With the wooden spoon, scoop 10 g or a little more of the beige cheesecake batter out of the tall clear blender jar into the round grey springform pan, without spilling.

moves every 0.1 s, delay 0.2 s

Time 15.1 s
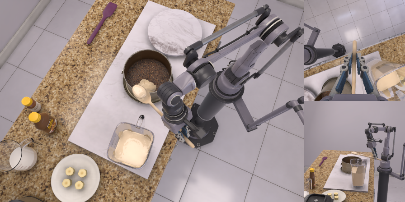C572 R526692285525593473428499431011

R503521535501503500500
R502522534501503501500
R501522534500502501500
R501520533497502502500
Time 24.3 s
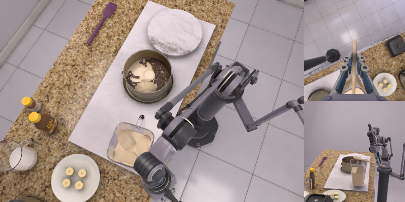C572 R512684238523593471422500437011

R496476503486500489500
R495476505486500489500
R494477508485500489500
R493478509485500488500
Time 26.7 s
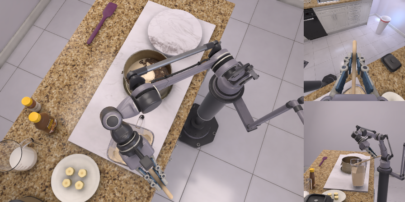C572 R506673246550562439423500437011

R508515489514500512500
R506515492514500512500
R505513494514501511500
R504511495513501510500
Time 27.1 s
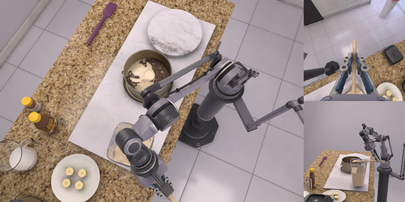C572 R511679240537581455423500436011

R502509497510500508500
R500506499507500505500
R500502500
R500500500501500501500
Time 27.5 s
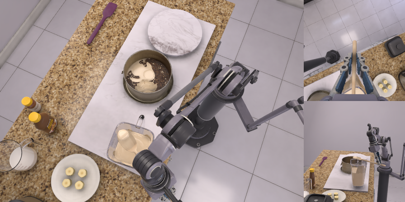C572 R512684238523593471422500437011

R500500500
hold
hold
hold
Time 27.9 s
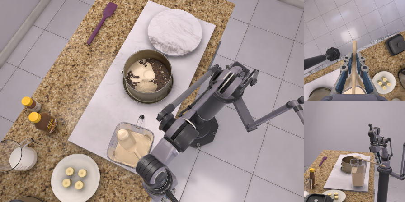C572 R512684238521594474422500437011

hold
hold
hold
hold
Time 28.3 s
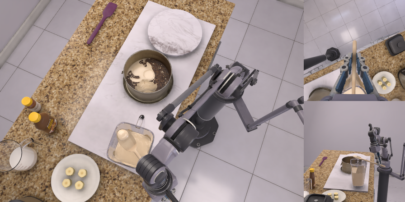C572 R512685238521594473422500437011

hold
R503500507500499500500
R507500516500498499500
R512499529499497499500
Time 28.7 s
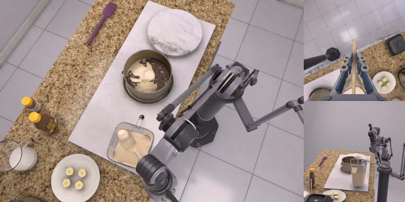C572 R512685238521594473422500437011

R516498540498496499500
R518500546498496499500
R517503547499496498500
R515506546
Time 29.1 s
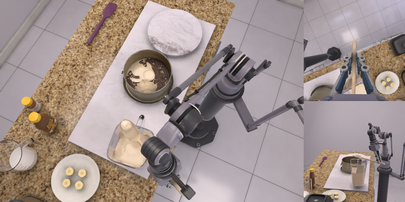C572 R517684250524593472425499434011

R513508546
R510511545
R508513544501501500500
R507516543501502500500
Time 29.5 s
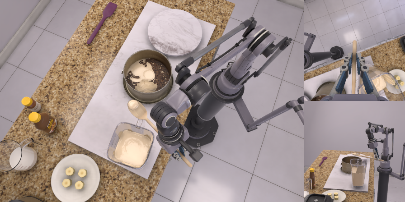C572 R523686268526592472427500431011

R506518542501502500500
R505519540501502500500
R504520538
R503521536501501500500
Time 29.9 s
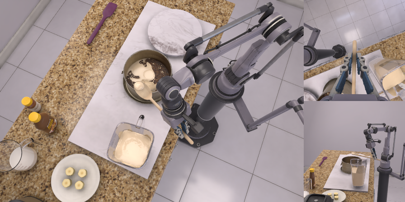C572 R526693287526592471426500433011

R503522536501502500500
R503522536499502501500
R503520534497502502500
R502513527492501504500
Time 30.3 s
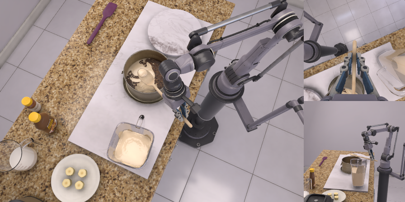C572 R527703305525592470424500435011

R502505519487501507500
R501498512485501508500
R501494506485501509500
R500493504484502508500
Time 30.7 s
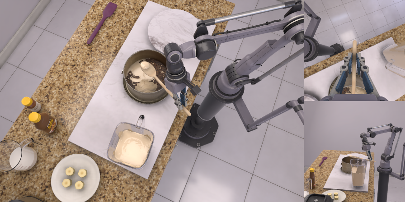C572 R528709316521589461423490437011

R500493504484502508500
R500493504484502508500
R500493504484503508500
R499493504484504508500
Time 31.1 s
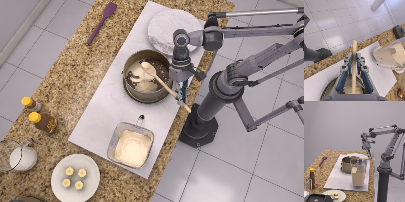C572 R528706319508577437424463446011

R499493504484504508500
R499494504484504507500
R499495505484505507500
R499495505484506507500
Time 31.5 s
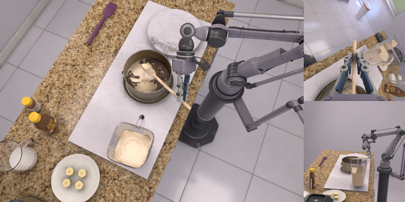C572 R528703321496559420427443461011

R498495505484506507500
R498495505485506507500
R497495505485507507500
R497495505485507507500
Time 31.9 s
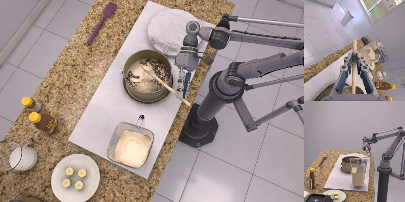C572 R527701323484537408432429483011

R497495505485508507500
R497496505486508506500
R497496505487508505500
R497497504490506504500
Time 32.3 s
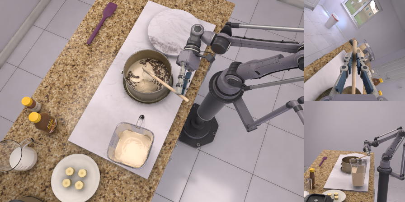C572 R526699326471513405439421508011

R498498503493504503500
hold
hold
hold
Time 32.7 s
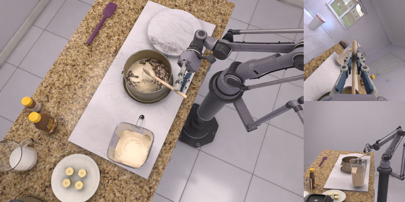C572 R524697328462496408445421526011

hold
hold
hold
hold
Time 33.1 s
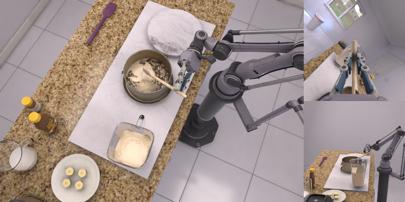C572 R524697328462495408445421527011

hold
hold
hold
hold
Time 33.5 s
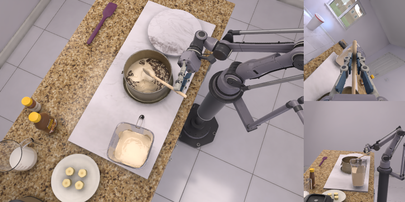C572 R524697328462495408445421527011

hold
hold
R500501498502499499500
R499502496505499498500
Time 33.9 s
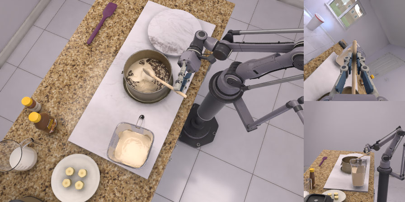C572 R524697328462495408445421527011

R498503493510498496500
R498504490514497494500
R498504489516496493500
R497505489516497492500
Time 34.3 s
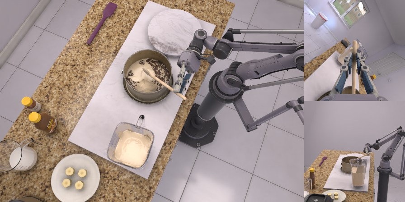C572 R524698326464504407442421519011

R495505489516498491500
R495505489516498491500
R494505490516499491500
R493505490515499490500
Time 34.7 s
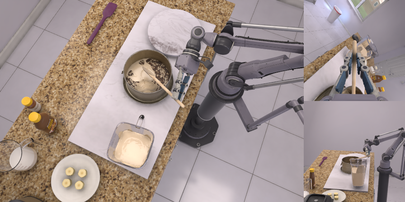C572 R523700321470530409433426497011

R493506490515500489500
R493506491515501489500
R492506491515501489500
R492506491514501489500
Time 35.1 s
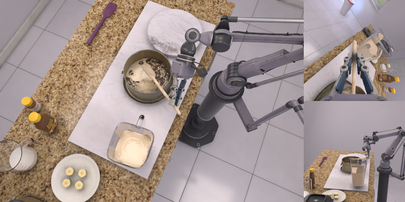C572 R520703316478555419423440480011

R491507492514502489500
R491507493514502488500
R491507493513503488500
R490507494513503488500
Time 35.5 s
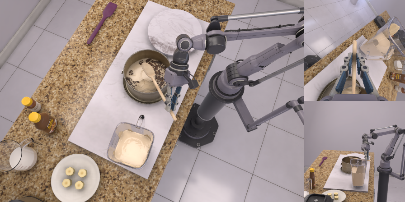C572 R517706312488574434414459470011

R487507497513503487500
R483507502512504487500
R474506512511504488500
R466504522509502490500
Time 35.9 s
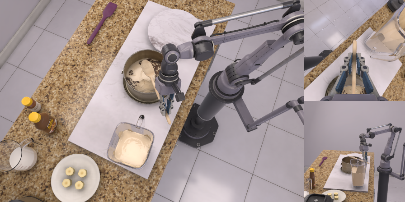C572 R513708310498586449408479468011

R461502529505501494500
R458501530501502498500
R453503522500505500500
R448506510500508501500
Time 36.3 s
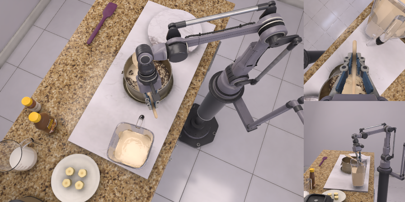C572 R500711316511592462404500470011

R447510498500512501500
R447512489500515501500
R448514483500517501500
R450515481499518501500
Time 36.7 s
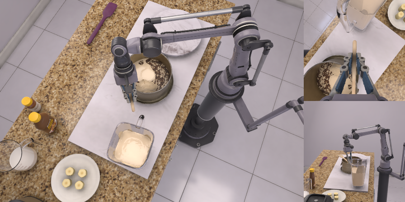C572 R476713323508592461402501482011

R451518481499519501500
R452520481499519501500
R455524481499519501500
R459528481499518501500
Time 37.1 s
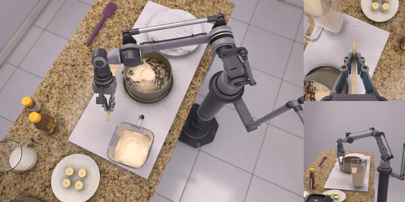C572 R457719316499591460400501505011

R467531484500516501500
R475530487500513501500
R485526492500508501500
R494521497500504500500
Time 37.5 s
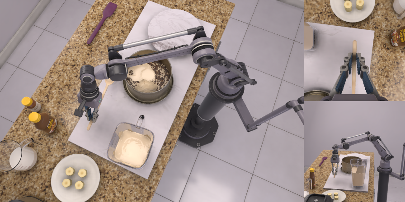C572 R437732307486591461406500534011

R499519499
R500518500
R500513500
R500508500
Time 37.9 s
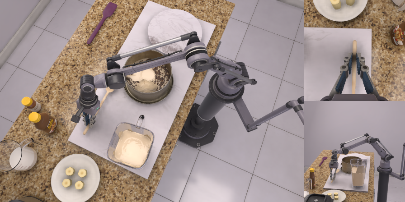C572 R433742305483591462409500542011

hold
hold
hold
R500500500499500500524
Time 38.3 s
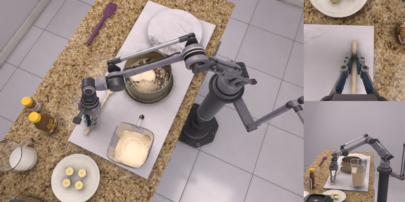C572 R433746305483591462409500541011

hold
hold
hold
R500498501
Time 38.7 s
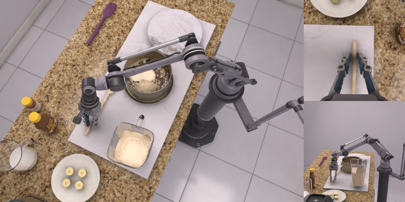C572 R433746304483591462409501541033

R501494503
R503488505
R504480508
R505473510500500500509
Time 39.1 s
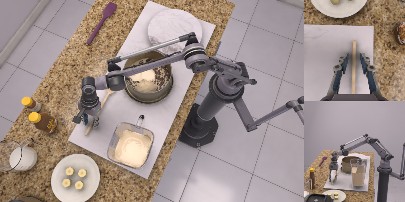C572 R433745305483591462409500541035

R506467511
R506463511500500500517
R506462511
R506467509500500500504
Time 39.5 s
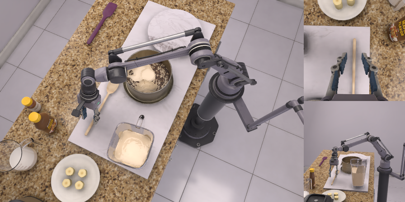C572 R435734309483591462409500541044

R504477506
R502487503
hold
hold
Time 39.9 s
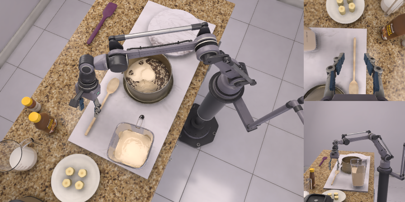C572 R437720313483591462409500541058

hold
hold
R500500500
hold
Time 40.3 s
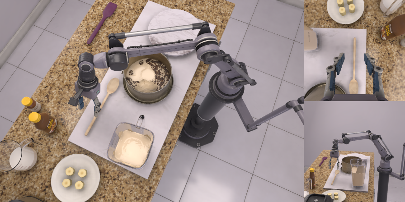C572 R437719313483591462409500541058

hold
hold
hold
hold
